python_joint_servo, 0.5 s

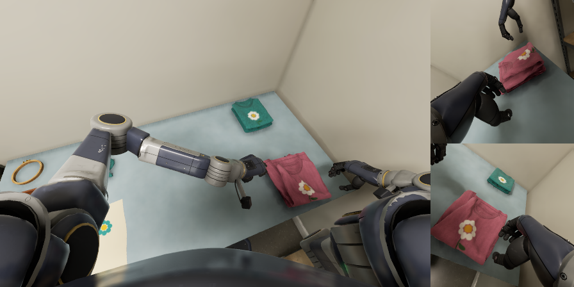R joints 86 20 -22 95 46 -107 -63, 300 -466 144, -6 9 -99, 96 28 -3, 37, tips 15 21 124, 21 72 125, 4 72 126, -13 73 122, -27 75 109. L joints 10 65 -112 105 19 -45 60, 316 -149 142, 8 -16 -98, -42 89 -17, 40, tips 15 -20 124, 21 -74 125, 4 -75 125, -13 -75 122, -28 -77 109. Torso joints 683. Base. Head 0 58. Camera 102 -2 730, 53 0 -85, 0 -100 0
right.servo_j([1.501, 0.345, -0.377, 1.661, 0.794, -1.867, -1.108])
right.gripper.move(0.037)
right.move_thumb(0.015, 0.021, 0.124)
right.move_index(0.021, 0.072, 0.125)
right.move_middle(0.004, 0.072, 0.126)
right.move_ring(-0.013, 0.073, 0.122)
right.move_little(-0.027, 0.075, 0.109)
left.servo_j([0.169, 1.135, -1.952, 1.825, 0.332, -0.786, 1.040])
left.gripper.move(0.040)
left.move_thumb(0.015, -0.020, 0.124)
left.move_index(0.021, -0.074, 0.125)
left.move_middle(0.004, -0.075, 0.125)
left.move_ring(-0.013, -0.075, 0.122)
left.move_little(-0.028, -0.077, 0.109)
torso.move(0.683)
base.move(0.000, 0.000, 0.000)
head.move(-0.001, 1.012)

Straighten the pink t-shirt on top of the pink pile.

right.servo_j([1.482, 0.384, -0.426, 1.637, 0.838, -1.809, -1.030])
right.gripper.move(0.036)
right.move_index(0.021, 0.073, 0.125)
left.servo_j([0.169, 1.135, -1.952, 1.826, 0.333, -0.786, 1.040])
left.move_ring(-0.013, -0.074, 0.122)
left.move_little(-0.027, -0.077, 0.109)
